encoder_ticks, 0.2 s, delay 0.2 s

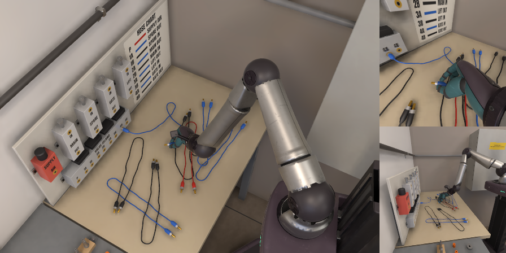R joints 53 66 26 106 24 -44 13, 536 -284 33, 55 9 -83, 17 -98 0, 2, tips 17 35 124, 16 59 125, 7 45 64, -10 43 57, -22 41 52. Torso joints 794. Base. Camera 245 507 1280, 16 -57 -80, -96 -27 0
2652,2796,2344,3259,2324,1547,2196,2,17,35,124,16,59,125,7,45,64,-10,43,57,-22,41,52,794,0,0,2048

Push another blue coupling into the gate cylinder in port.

2652,2796,2344,3259,2324,1547,2196,0,16,40,122,17,53,123,7,45,64,-11,43,57,-21,42,52,794,0,0,2048
